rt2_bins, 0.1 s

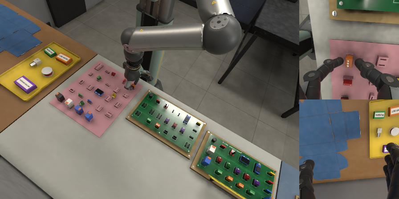R 536 -448 333, 0 0 -100, 0 100 0, 126, tips 0 -75 145, 23 74 147, 0 74 147, -23 74 147. L 351 193 26, -8 -1 -100, 100 3 -8, 20, tips 0 20 145, 23 -102 129, 0 -18 147, -23 -102 129. Base. Camera 795 484 728, -51 -21 -84, -56 82 13

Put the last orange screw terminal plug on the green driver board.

0 128 128 128 128 128 128 0 128 128 128 128 128 128 128 128 128 128 128 128 128 128 128 128 128 128 228 128 126 128 128 128 128 128 130 128 128 128 128 128 128 128
